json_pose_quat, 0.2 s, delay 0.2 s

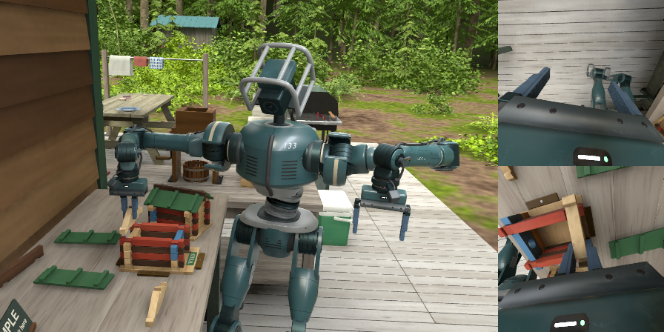R 343 -407 161, 0 0 -100, 23 -97 -1, 19. L 363 358 238, 0 0 -100, 0 -100 0, 110. Base. Camera 1470 300 722, -92 -26 -29, -28 96 4
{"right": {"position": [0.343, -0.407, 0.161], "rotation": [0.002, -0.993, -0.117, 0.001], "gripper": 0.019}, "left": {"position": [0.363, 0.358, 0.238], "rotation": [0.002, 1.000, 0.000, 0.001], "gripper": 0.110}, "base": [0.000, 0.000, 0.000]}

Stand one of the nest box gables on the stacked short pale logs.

{"right": {"position": [0.351, -0.394, 0.152], "rotation": [0.001, -0.992, -0.123, -0.002], "gripper": 0.000}, "left": {"position": [0.362, 0.357, 0.238]}}
